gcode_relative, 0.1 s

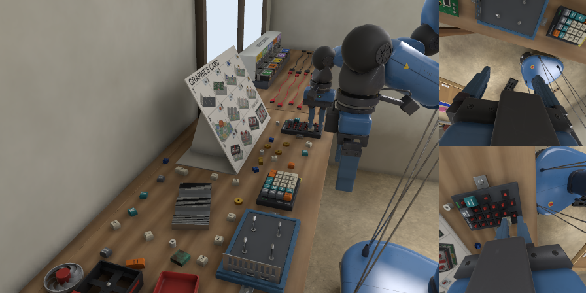R 410 -104 45, 0 0 -100, -100 8 0, 21. L 357 447 201, 1 0 -100, 0 -100 0, 94. Base. Camera 427 1083 564, 23 -85 -47, -97 -26 0

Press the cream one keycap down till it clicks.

T1 G91 G1 X0.5 Y-0.7 Z-0.5 A0.0 B0.0 C0.0 S21.2
